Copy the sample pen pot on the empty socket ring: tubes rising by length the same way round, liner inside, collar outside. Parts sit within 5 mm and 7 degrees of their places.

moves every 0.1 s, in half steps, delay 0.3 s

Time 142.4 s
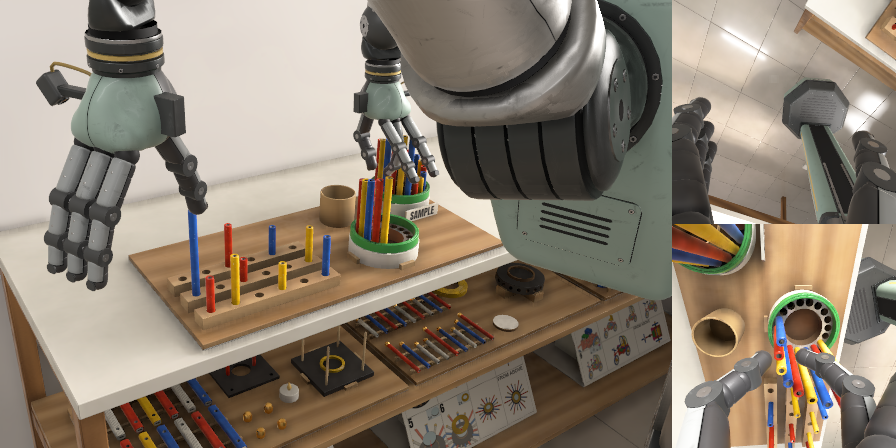C527 R527614534505600495563493423021t500479645i523602629m500519647r477602629e590515548 L459574393500600500552499586126t500576645i523426647m500426647r477426647e484473325

R441486435500460500500e417470476
R436500427500454500500
R433508421500450500500
R432510422500452500500
R432512422500452500500
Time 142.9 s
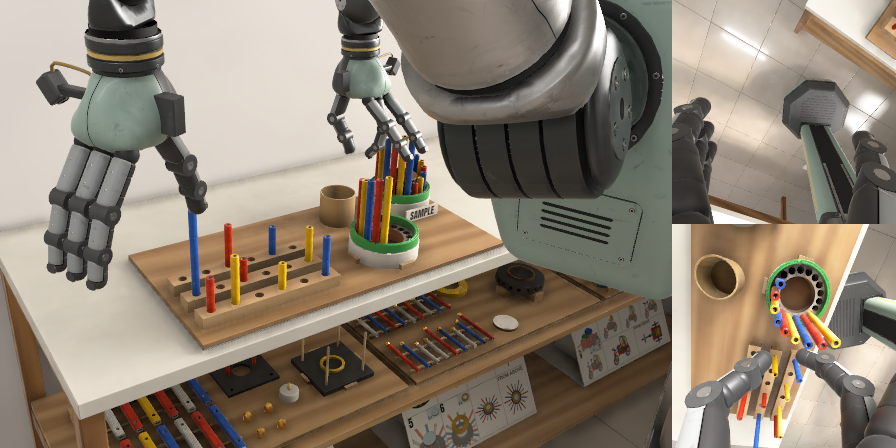C527 R515604522507600496582492443021t500479645i523602629m500519647r477602629e577507544 L459574393500600500552499586126t500576645i523426647m500426647r477426647e484473326

R432512422499450503500e409496446
R433512421499450503500e412496438
R433512421500450500500
R433516421500450500500
R435520425499452503500
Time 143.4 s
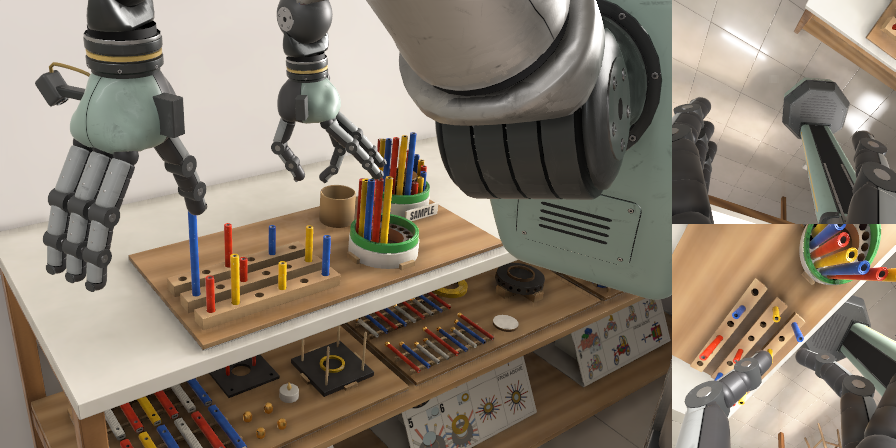C527 R496607501508600500599492486021t500479645i523602629m500519647r477602629e550505531 L459574393500600500552499586126t500576645i523426647m500426647r477426647e484473326

R441530433499458503500
R452542446500466500500
R466550460499474503500
R479556474499484503500
R490550487501492502500
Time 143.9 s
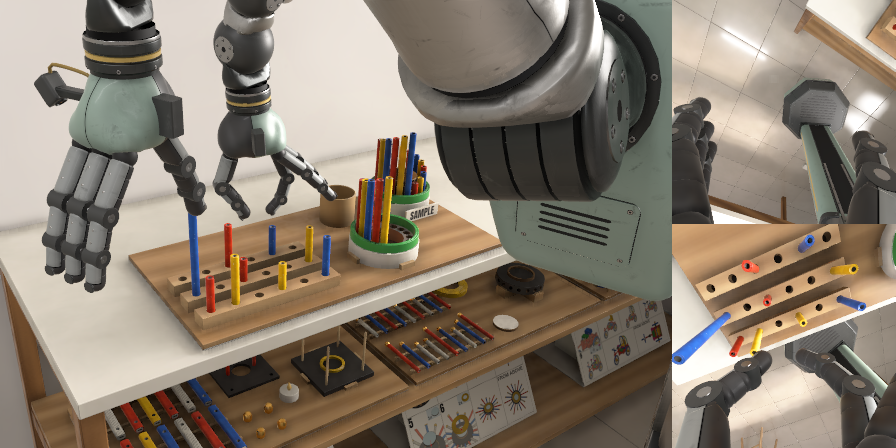C527 R477613481508600503595492531021t500479645i523602629m500519647r477602629e529507512 L459574393500600500552499586126t500576645i523426647m500426647r477426647e484473325

R498538494
R500524500
hold
R504500498498500501500
hold
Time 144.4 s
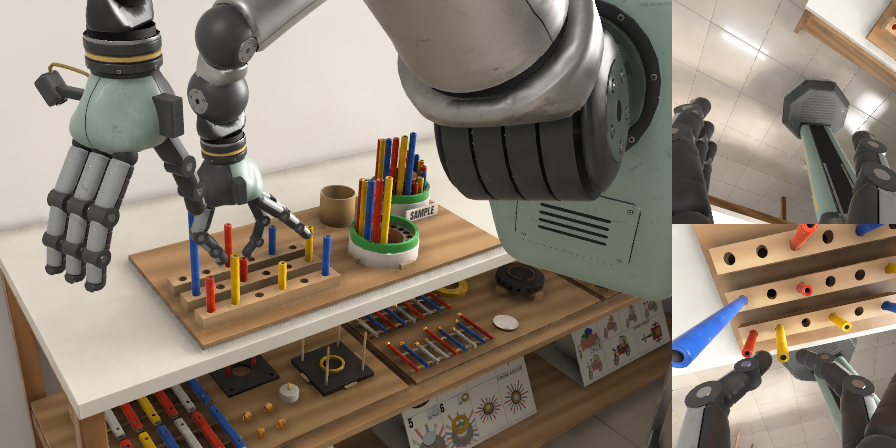C527 R471627474507600505589492544021t500479645i523602629m500519647r477602629e521517504 L459574393501600500552499586126t500576645i523426647m500426647r477426647e484473325

hold
R503498501
hold
R503498503
hold
R503498503
hold
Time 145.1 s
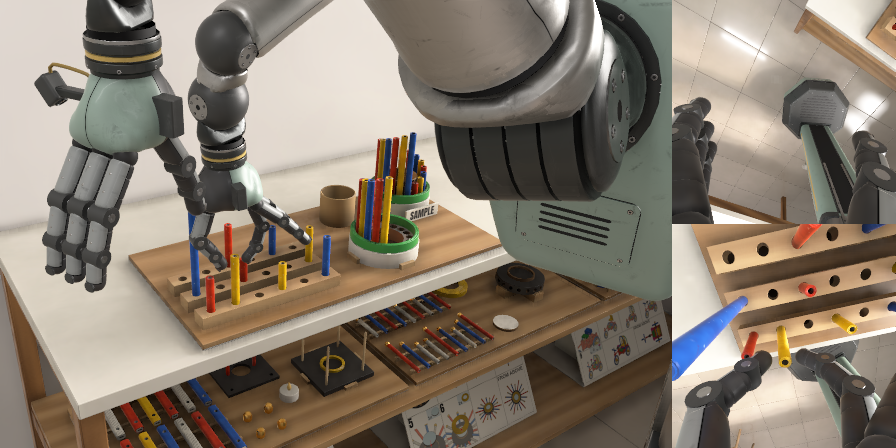C527 R471627474507600504589492544021t500479645i523602629m500519647r477602629e521517504 L459574393501600501552499586126t500576645i523426647m500426647r477426647e484473325

hold
Rt500502500m500498500
Rt500505500m500495500
Rm500495500
Rt500505500m500495500
Rt500505500m500495500
Rt500503499m500495498r500499501
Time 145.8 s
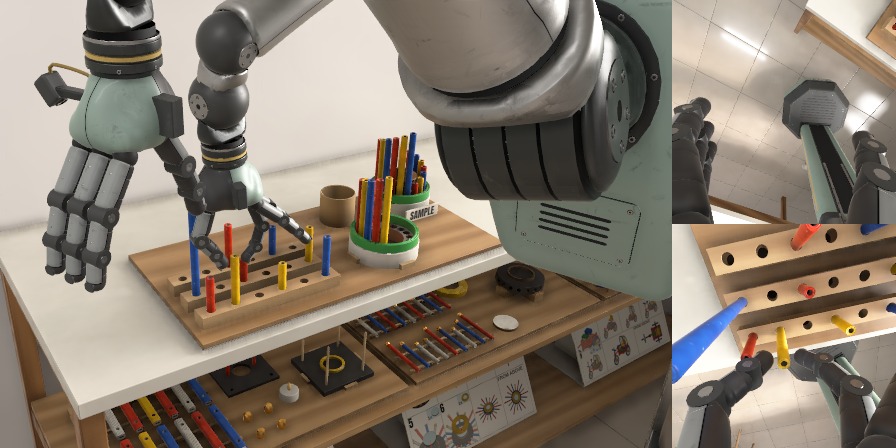C527 R471627475507600504589492544015t500483645i523602629m500515647r477602629e521517505 L459574393501600501552499586126t500576645i523426647m500426647r477426647e484473325

Rt500507498i500496503m500490496r500496504
Rt500510496i500494505m500485493r500494505
R504494500t500510496i500494505r500494505
R505474502t500510496i500494505m500485494r500494505
R509450505i500494505r500494505
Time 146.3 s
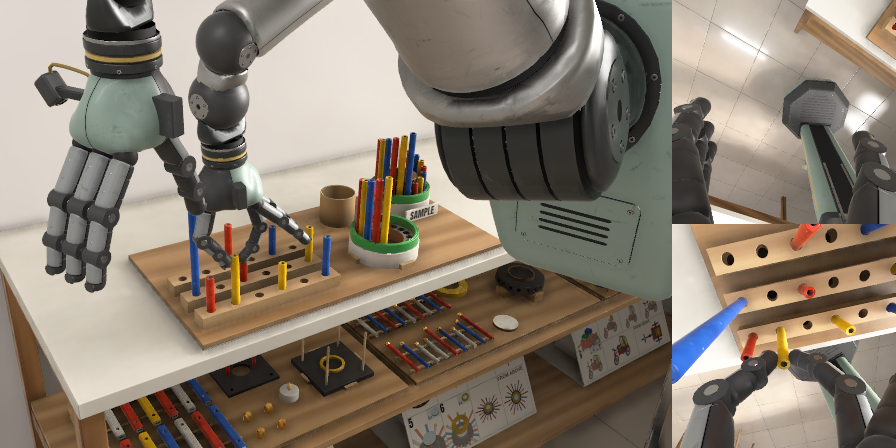C527 R471627475507600504589492544007t500486645i523600631m500511646r477601631e521517505 L459574393501600501552499586126t500576645i523426647m500426647r477426647e484473325

R518428517500494500500i500493505r500493505e522448511
R529414529500486500500t500509496i500493504m500486494e536432520
R544416545500478500500i500493504m500487494
R556432559500474500500t500508497i500493504m500487495r500496503
R565448569500468500500i500493504r500495503
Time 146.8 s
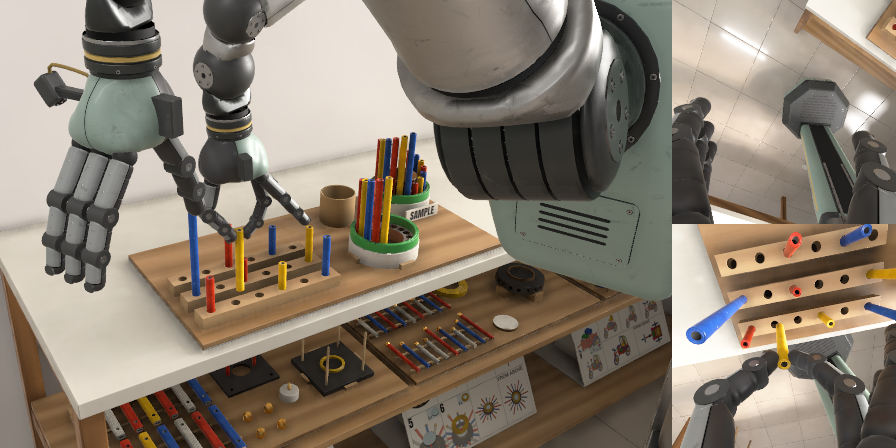C527 R473615477507600504588492547006t500487645i523591638m500511646r477591639e524510507 L459574393501600501552499586126t500576645i523426647m500426647r477426647e484473325

R569462574499466498500i500493504r500496502
R571468575501464497500i500494503m500488495r500499500
R571470575502464499500r500499500
R572468576500464500500t500507497m500489495r500496502
R573470574499464498500e586476536
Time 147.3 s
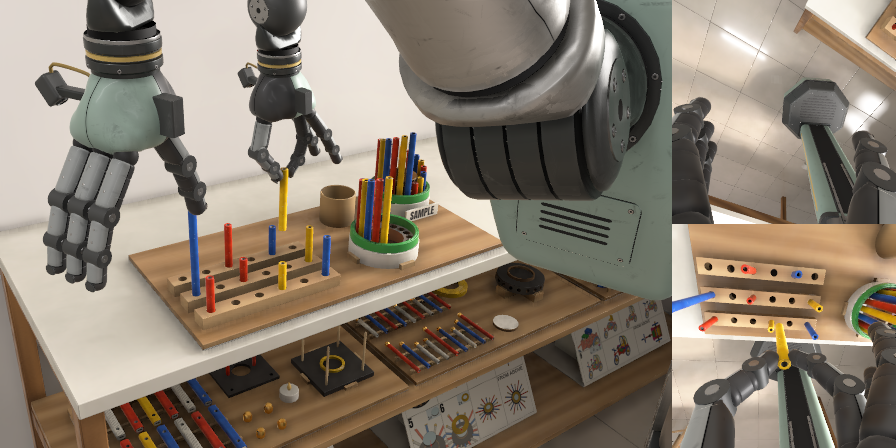C527 R489600494505600505571493570006t500487645i523581644m500511646r477585642e542495520 L459574393501600501552499586126t500576645i523426647m500426647r477426647e484473325

R574470576501464497500r500495502e587478529
R571470575502464499500e589486528
R571470575500464500500e592494525
R569472574499466498500t500508497m500488495r500498501
R566482568501468497500
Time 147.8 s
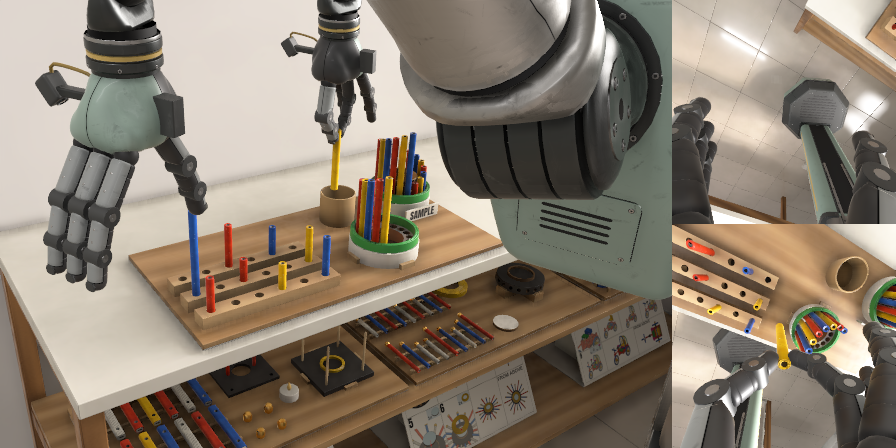C527 R509592514504600507543493590006t500487645i523578645m500511646r477580644e567488531 L459574393501600501552499586126t500576645i523426647m500426647r477426647e484473325

R558496558502472499500
R545510547502478499500e549528519
R534522536502482499500e535538522
R526538526500486500500
R522552521500490500500
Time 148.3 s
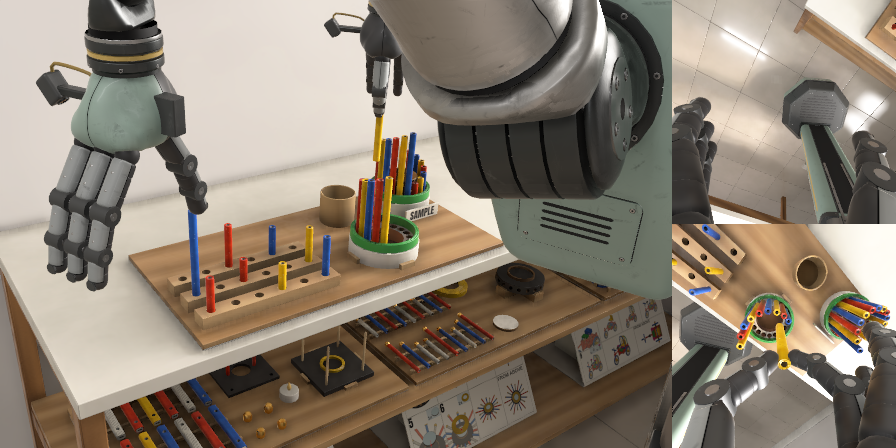C527 R526588532502600507514493599006t500487645i523578645m500511646r477578645e592490538 L459574393501600501552499586126t500576645i523426647m500426647r477426647e484473325

R514564514e498546520
R509566505e489550520
R504554500e489542515
R502536499e494534511
R501516497e496522506
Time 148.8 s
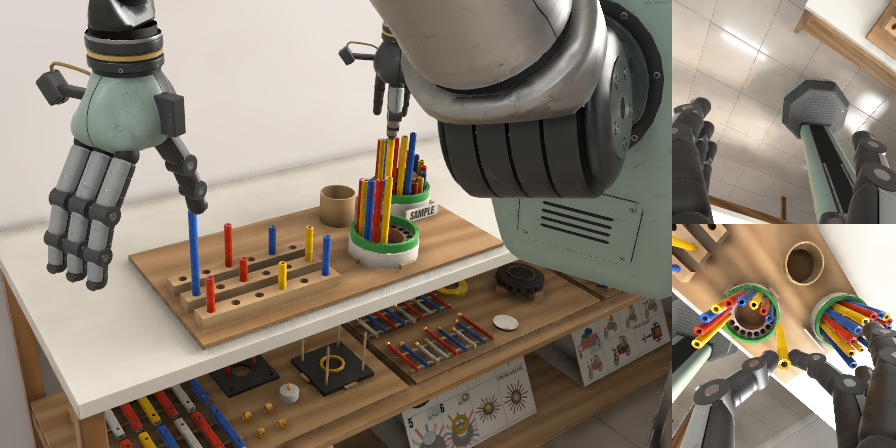C527 R531602538501600506505494600006t500487645i523578645m500511646r477578645e598501544 L459574393500600500551499586126t500576645i523426647m500426647r477426647e483473326

hold
hold
hold
hold
hold
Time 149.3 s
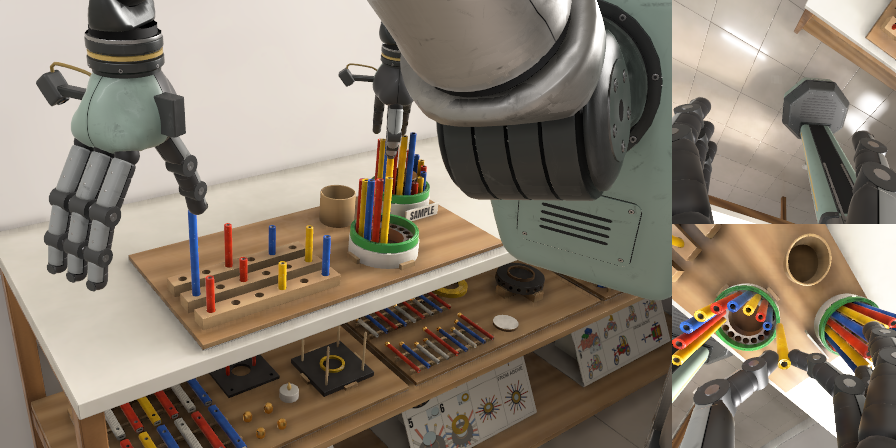C527 R532609538501600507505493600006t500487645i523578645m500511646r477578645e597508546 L459574393500600500552499586126t500576645i523426647m500426647r477426647e484473325

hold
R501498497
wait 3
R501504487
R501512476
R501524480
R501534493
R504540498e488524507
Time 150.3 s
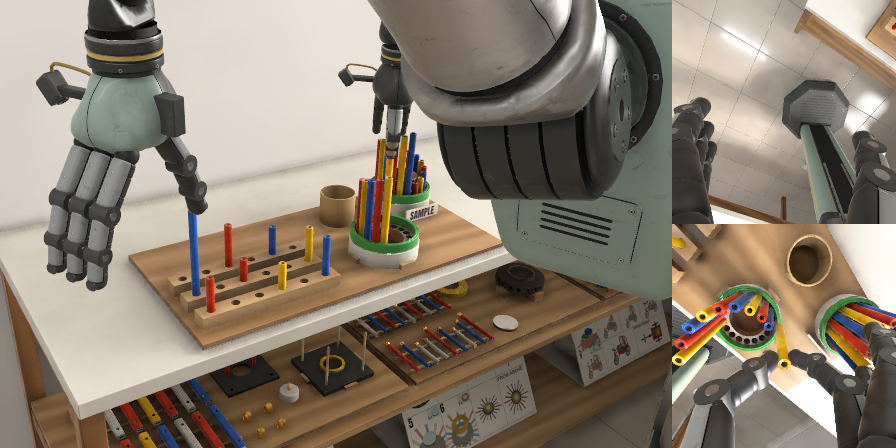C527 R531610537501600507505493600006t500487645i523578645m500511646r477578645e596509546 L459574393500600500552499586126t500576645i523426647m500426647r477426647e484473326

R502538499e490532508
R502528499e491526506
R501520497e493516503
R501516497e494514502
R501518497e493518503
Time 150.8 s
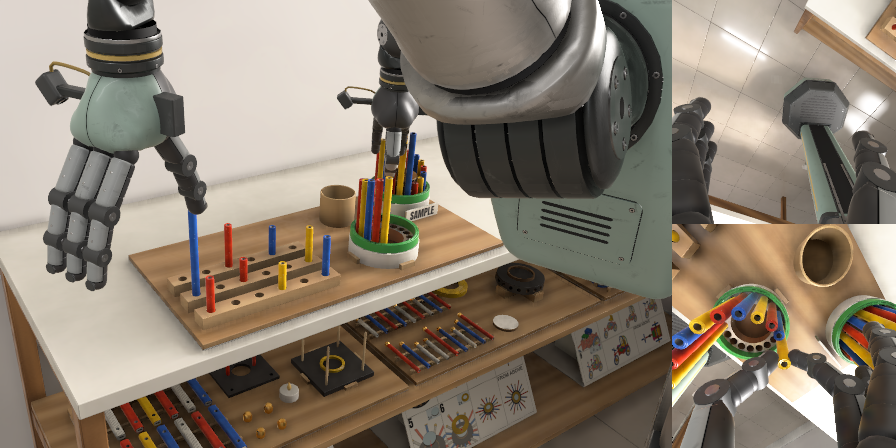C527 R531618535501600507505493600006t500487645i523578645m500511646r477578645e593513548 L459574393500600500552499586126t500576645i523426647m500426647r477426647e484473326

R502522499e495524504
R502524499e495522504
R502516499
hold
hold
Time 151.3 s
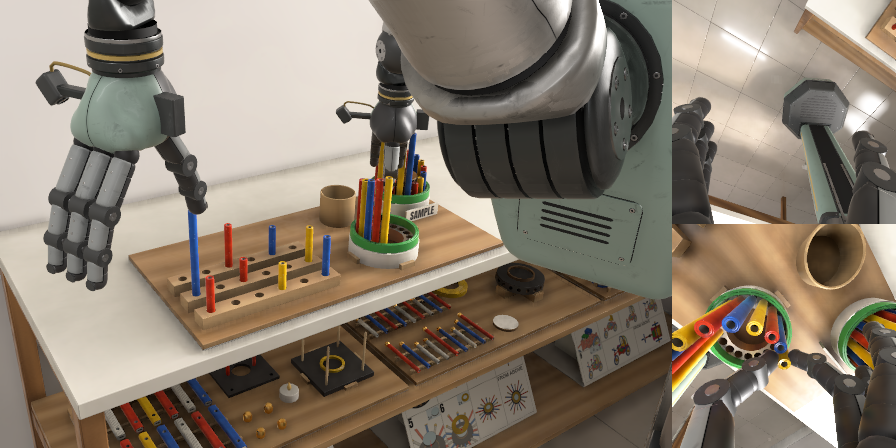C527 R531624535501600507505493600006t500487645i523578645m500511646r477578645e592518549 L459574393500600500552499586126t500576645i523426647m500426647r477426647e484473326

Rt500495500m500503500
Rt500496499
hold
Rt500496499m500503500
Rt500494501m500503500
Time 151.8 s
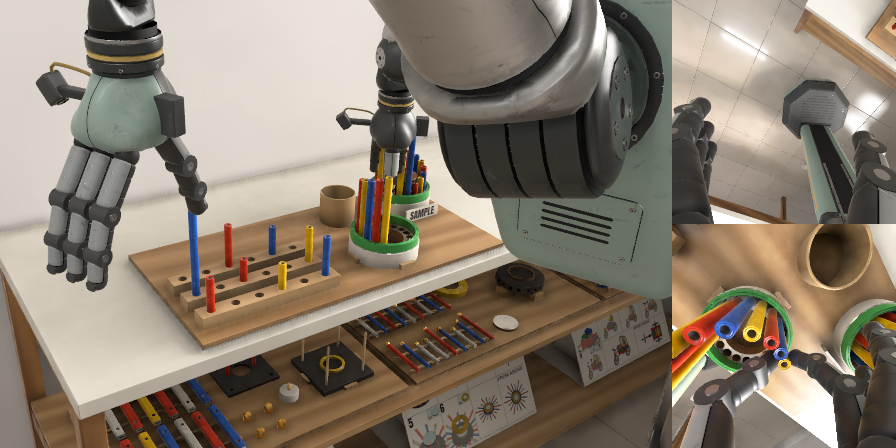C527 R532626535501600507505493600007t500486645i523578645m500511646r477578645e592520549 L459574393500600500552499586126t500576645i523426647m500426647r477426647e483473326

Rm500504500
Rm500504500
Rm500504500
hold
hold
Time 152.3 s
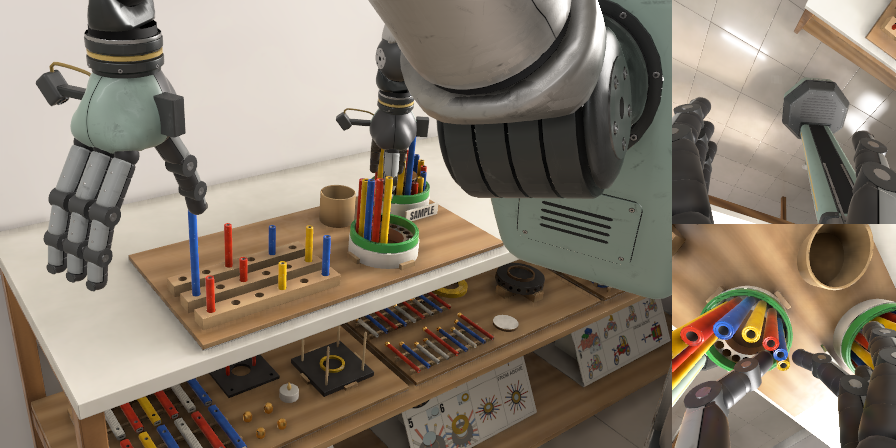C527 R532627535501600507505493600018t500479644i523578645m500516646r477578645e592520549 L459574393501600500552499586126t500576645i523426647m500426647r477426647e484473326

Rt500499500
hold
R501494497
R498476496
R496454495
R488442487500502500500
R479440476500506500500
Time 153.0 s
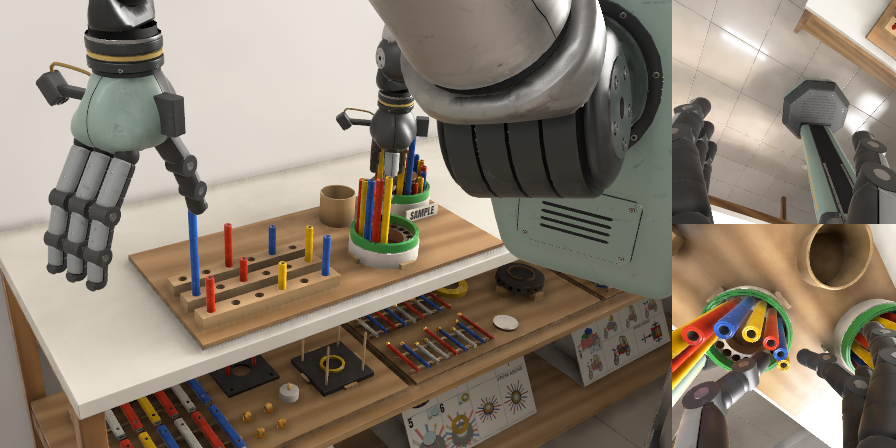C527 R532626535501600507505493600024t500477645i523578645m500520646r477578645e592520549 L459574393501600500552499586126t500576645i523426647m500426647r477426647e483473326

R467446466500512500500
R455456458499516498500
R441472446499518498500e419470481
R431486437500522500500
R425496433500524500500
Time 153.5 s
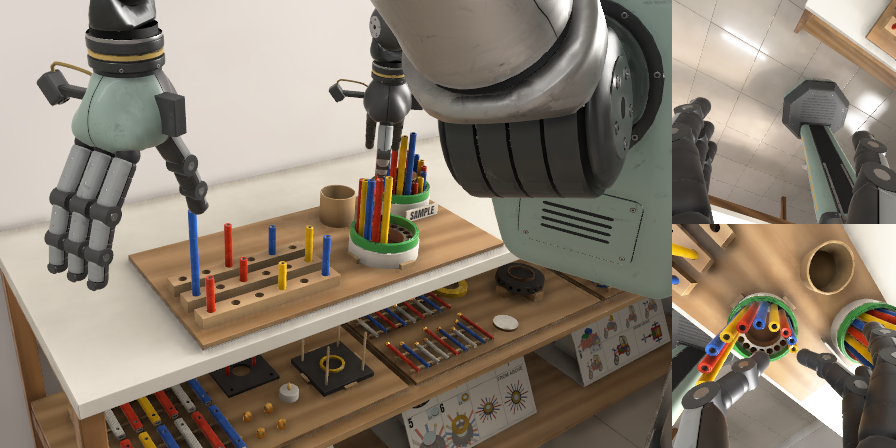C527 R525611530501600507511493599025t500477645i523578645m500520646r477578645e586512547 L459574393500600500551499586126t500576645i523426647m500426647r477426647e483473326

R430508434500522500500
R440524442501520502500
R451538455501516502500
R463552468499512503500
R475564476498510501500
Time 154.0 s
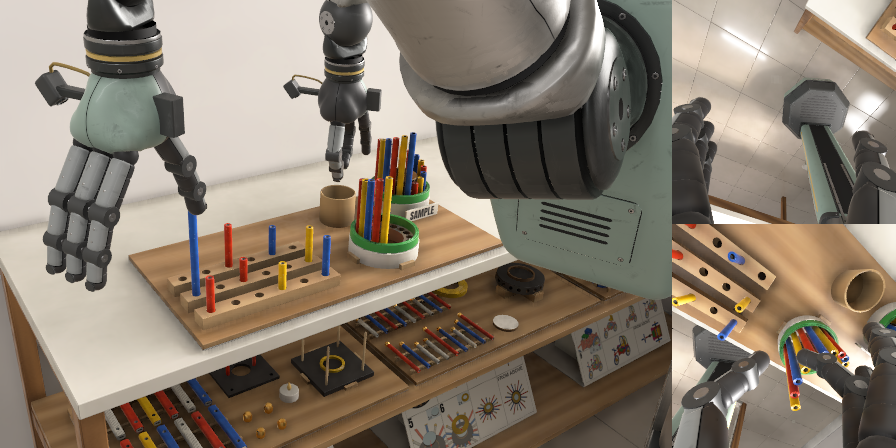C527 R508609515504600507529492595025t500477645i523578645m500520646r477578645e565509541 L459574393500600500552499586126t500576645i523426647m500426647r477426647e484473326

R486568486e465536488
R494562491
R498544496
R502530499
R503514501
